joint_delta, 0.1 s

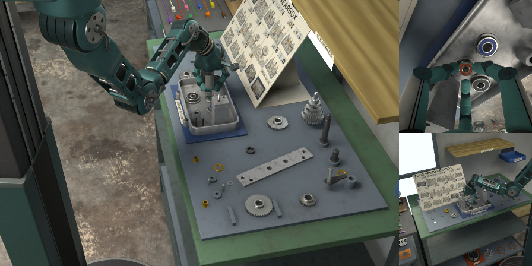R joints -65 24 84 -25 -74 -143, 334 424 924, 3 1 -100, -89 -45 -3, 27, tips 0 -21 153, 19 11 152, -20 11 152. Torso joints 768. Base. Camera 385 -923 1941, -5 75 -66, 100 6 -1

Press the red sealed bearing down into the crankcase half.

R507511491517487491490t500504499i496497499m504497499 B500500500
